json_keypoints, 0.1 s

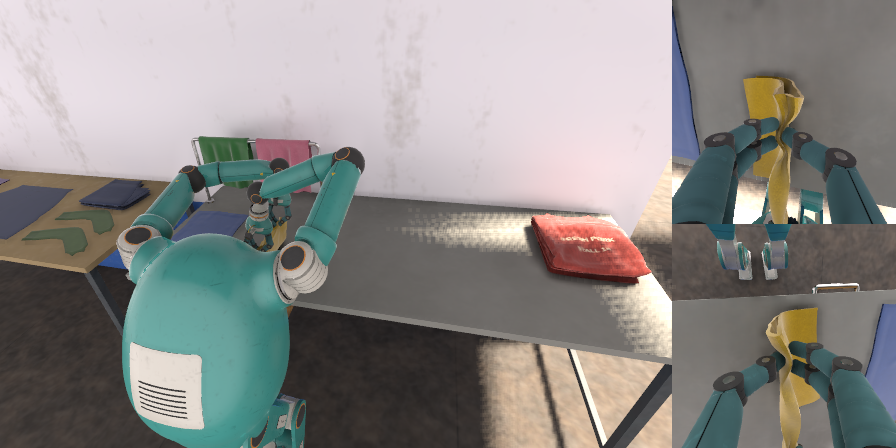R 330 30 946, 0 17 -98, 1 98 17, 0, tips 0 -5 145, 12 13 147, -12 12 147. L 511 31 945, 0 16 -99, 1 -99 -16, 2, tips 0 5 144, 12 -13 146, -12 -13 146. Base. Camera -531 -502 1683, 80 23 -55, 24 -97 -6
{"right": {"points": [329.6, 8.8, 1063.8, 330.0, 19.5, 943.8, 330.2, 39.6, 947.3], "thumb": [0.0, -5.3, 145.2], "index": [11.5, 12.8, 146.6], "middle": [-11.5, 11.8, 146.8]}, "left": {"points": [511.2, 11.6, 1063.8, 510.9, 20.6, 943.7, 510.7, 42.0, 947.2], "thumb": [0.0, 5.4, 144.4], "index": [11.5, -13.4, 146.0], "middle": [-11.5, -13.4, 146.2]}, "base": [0.0, 0.0, 0.000]}

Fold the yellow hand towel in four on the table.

{"right": {"points": [329.0, -18.1, 1043.3, 329.7, -4.2, 923.7, 329.9, 15.4, 927.7], "thumb": [0.0, 7.8, 138.5], "index": [11.5, 1.9, 142.1], "middle": [-11.5, 0.9, 141.9]}, "left": {"points": [511.7, -15.2, 1043.5, 511.3, -2.7, 923.7, 511.2, 16.9, 927.5], "thumb": [0.0, -5.4, 139.1], "index": [11.5, -4.0, 142.4], "middle": [-11.5, -4.6, 142.7]}, "base": [-0.2, 0.1, 0.000]}
